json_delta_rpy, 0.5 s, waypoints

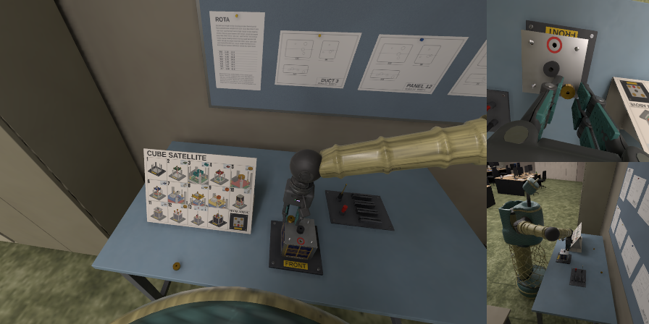R 543 -18 146, 0 0 -100, -1 100 0, 27. Base. Camera 129 24 749, 70 22 -68, 30 -95 0

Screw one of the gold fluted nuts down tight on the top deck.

{"arm": {"position": {"x": -0.3, "y": 0.2, "z": -7.3}, "rotation": {"roll": 0.1, "pitch": 0.1, "yaw": 42.4}, "grip": 0.10}}
